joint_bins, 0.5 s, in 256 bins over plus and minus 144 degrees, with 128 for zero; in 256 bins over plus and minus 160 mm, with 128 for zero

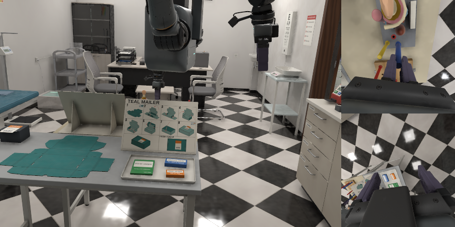R joints 5 125 14 124 -66 42 140, 374 -359 581, 12 19 -97, 2 -98 -19, 94. L joints -29 86 -121 81 61 1 90, -242 637 183, 0 0 -100, 9 100 0, 15. Torso joints 624. Base. Camera 306 -1358 681, -21 94 -28, 97 23 4

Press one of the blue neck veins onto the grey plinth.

128 128 128 128 128 128 128 255 128 127 128 127 127 128 128 0 128 128 128 128
